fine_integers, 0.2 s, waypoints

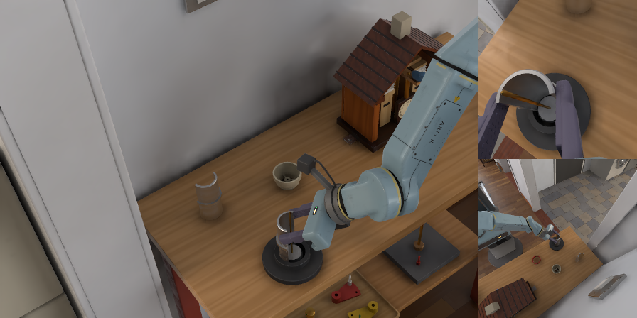R 502 446 103, 66 49 -57, 60 -80 1, 47. Camera -135 897 1080, 60 -34 -72, -56 -82 -9
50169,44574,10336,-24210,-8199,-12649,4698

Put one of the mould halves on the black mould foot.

50132,44535,10133,-24196,-8191,-12658,4124
